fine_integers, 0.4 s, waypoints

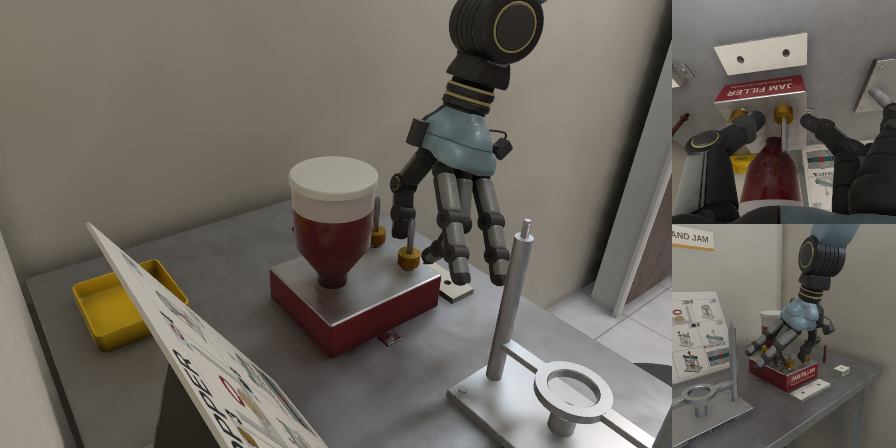R 689 -4 901, 29 11 -95, -25 97 4, 47, tips 0 -38 176, 30 125 157, 0 33 178, -30 124 158. Camera 911 572 1268, -16 -85 -50, -98 18 1
68869,-381,90140,-3544,28150,1114,4748,0,-3777,17551,3034,12452,15683,0,3301,17794,-3034,12387,15780

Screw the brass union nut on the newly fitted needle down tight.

69563,-206,88325,-2109,27871,1152,4881,0,-3716,17557,3034,12440,15622,0,3457,17816,-3034,12450,15700
